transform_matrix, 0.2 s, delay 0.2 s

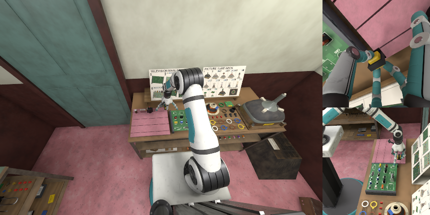R 648 82 87, 0 0 -100, 100 -1 0, 28, tips 0 -20 146, 97 -31 142, 13 19 145, -12 19 146, -98 -32 141. Base. Camera 18 182 909, 61 -5 -79, -8 -100 0
matrix: 0.005 1.000 0.004 0.648 1.000 -0.005 0.002 0.082 0.002 0.004 -1.000 0.087; gripper: 0.028; thumb: 0.000 -0.020 0.146; index: 0.097 -0.031 0.142; middle: 0.013 0.019 0.145; ring: -0.012 0.019 0.146; little: -0.098 -0.032 0.141
base: 0.000 0.000 0.000

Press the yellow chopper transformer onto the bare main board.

matrix: 0.006 1.000 0.000 0.618 1.000 -0.006 0.001 -0.012 0.001 0.000 -1.000 0.102; gripper: 0.014; thumb: 0.000 0.003 0.131; index: 0.091 -0.030 0.144; middle: 0.003 0.001 0.135; ring: -0.001 -0.001 0.134; little: -0.093 -0.030 0.144
